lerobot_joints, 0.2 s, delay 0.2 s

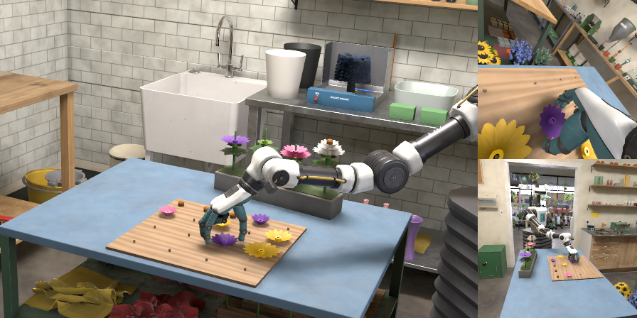R joints 54 1 45 -2 -61 5, 710 -250 931, 1 0 -100, 100 -9 1, 74, tips 15 3 124, 23 92 125, 6 92 125, -10 40 66, -21 39 59. Torso joints 391. Base. Camera 1245 1324 1702, -32 -89 -32, -95 32 6
{"j1.pos": 54.2, "j2.pos": 1.0, "j3.pos": 44.9, "j4.pos": -2.5, "j5.pos": -60.6, "j6.pos": 4.7, "grip.pos": 77, "thumb_x.pos": 15.4, "thumb_y.pos": 3.0, "thumb_z.pos": 124.2, "index_x.pos": 23.5, "index_y.pos": 91.8, "index_z.pos": 125.4, "middle_x.pos": 5.8, "middle_y.pos": 91.7, "middle_z.pos": 125.1, "ring_x.pos": -9.6, "ring_y.pos": 40.1, "ring_z.pos": 65.9, "little_x.pos": -21.4, "little_y.pos": 38.9, "little_z.pos": 59.2, "t1.pos": 391.2, "forward.pos": 0.0, "left.pos": 0.0, "turn_left.pos": 0.0}

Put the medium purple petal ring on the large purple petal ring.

{"j1.pos": 54.3, "j2.pos": 1.0, "j3.pos": 44.6, "j4.pos": -2.6, "j5.pos": -60.6, "j6.pos": 5.0, "grip.pos": 56, "thumb_x.pos": 15.3, "thumb_y.pos": 7.8, "thumb_z.pos": 124.1, "index_x.pos": 23.5, "index_y.pos": 87.5, "index_z.pos": 125.3, "middle_x.pos": 6.5, "middle_y.pos": 87.3, "middle_z.pos": 125.2, "ring_x.pos": -10.6, "ring_y.pos": 40.1, "ring_z.pos": 66.2, "little_x.pos": -21.3, "little_y.pos": 38.9, "little_z.pos": 59.5, "t1.pos": 391.2, "forward.pos": -0.1, "left.pos": 0.0, "turn_left.pos": 0.0}
